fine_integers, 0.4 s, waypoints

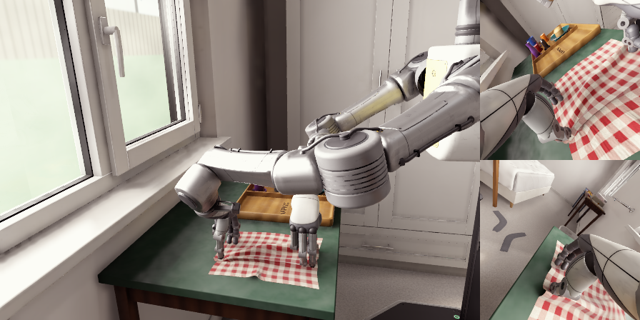R 422 306 766, -1 1 -100, 5 100 1, 36, tips 14 23 134, 26 75 135, 7 74 135, -11 44 71. L 633 305 766, 0 0 -100, 4 100 0, 60, tips 13 -14 134, 25 -90 135, 7 -90 135, -10 -43 71. Base. Camera 358 1071 1242, 27 -92 -29, -96 -27 -5
42237,30567,76588,-764,-31331,-156,3581,1408,2294,13356,2582,7542,13534,671,7447,13516,-1082,4359,7102,63297,30528,76635,-684,-31379,-11,5972,1256,-1375,13383,2518,-8978,13544,678,-8956,13523,-1045,-4312,7090,0,0,0

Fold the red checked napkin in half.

42237,30567,76188,-759,-31444,19,249,1639,4587,12857,2411,6522,13344,670,6421,13194,-1082,4364,6675,63490,30582,76435,-785,-31408,104,6563,1133,-980,13408,2518,-8814,13542,675,-8779,13529,-1048,-4310,7124,-3,12,4
